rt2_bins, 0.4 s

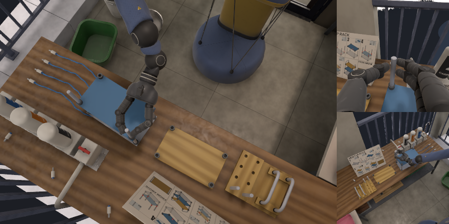R 1043 -127 244, 95 10 -30, 11 -99 0, 14, tips 0 -19 176, 15 17 178, -15 18 178. Base. Camera 1143 88 1112, -25 -14 -96, -48 88 0

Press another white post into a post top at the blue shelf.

0 96 125 132 127 139 132 182 128 119 128 128 137 128 128 137 128 128 128 128
